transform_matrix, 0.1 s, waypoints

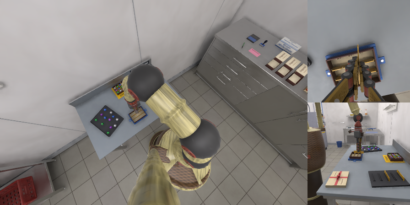R 273 431 84, 0 0 -100, 61 -79 0, 1. Base. Camera 30 212 999, 35 8 -93, 24 -97 0
matrix: 0.792 0.611 0.002 0.273 0.611 -0.792 -0.004 0.431 -0.001 0.005 -1.000 0.084; gripper: 0.001
base: 0.000 0.000 0.000

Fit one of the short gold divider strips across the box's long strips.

matrix: 0.687 0.727 -0.006 0.229 0.727 -0.687 -0.008 0.440 -0.010 0.001 -1.000 0.082; gripper: 0.000
